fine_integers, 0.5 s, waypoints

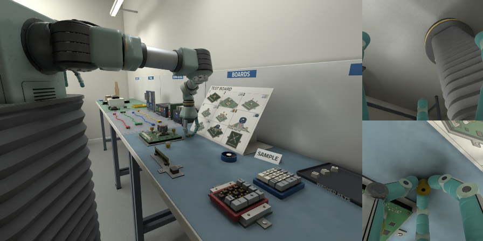R 502 -502 19, 0 -1 -100, -82 -58 1, 18, tips 0 -16 147, 15 9 147, -15 9 147. L 444 90 283, 0 0 -100, 0 -100 0, 142, tips 0 82 147, 71 -41 147, -71 -41 147. Base. Camera -410 -476 300, 97 2 -22, 1 -100 -1
50157,-50216,1887,27835,-14407,-6,1756,0,-1554,14690,1492,885,14706,-1512,873,14689,44382,9008,28274,-31396,-20,31,14210,0,8201,14657,7109,-4105,14653,-7109,-4104,14653,0,0,0

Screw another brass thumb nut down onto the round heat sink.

50148,-50226,1867,27833,-14408,-11,0,0,-536,14141,93,105,13906,-106,86,13887,44377,8986,28277,-31405,-19,33,14210,0,8202,14656,7110,-4106,14652,-7110,-4104,14652,1,-4,2
